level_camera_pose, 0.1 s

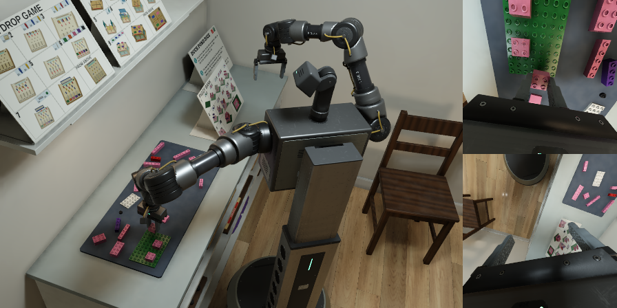R 225 968 1647, 0 100 0, -97 0 -22, 110. L -232 1403 1137, 0 100 0, -90 0 43, 31. Base. Camera 2266, 4 66 75, 100 -6 0
R556742662500600500403500478110 L442851534500600500410500543031 B500500500

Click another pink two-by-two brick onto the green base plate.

L437851522500600500407500538000
